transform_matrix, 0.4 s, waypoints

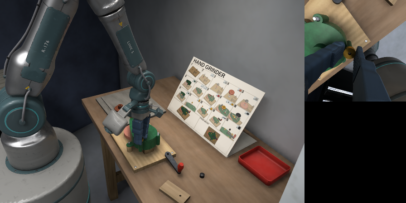R 341 -173 111, -12 -3 -99, -97 -19 13, 24. Base. Camera -213 -674 759, 66 52 -54, 62 -78 1
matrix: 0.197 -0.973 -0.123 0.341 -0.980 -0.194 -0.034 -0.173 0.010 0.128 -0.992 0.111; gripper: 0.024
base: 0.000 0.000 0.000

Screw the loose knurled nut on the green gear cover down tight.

matrix: -0.716 -0.692 -0.087 0.343 -0.698 0.710 0.096 -0.162 -0.004 0.129 -0.992 0.111; gripper: 0.010
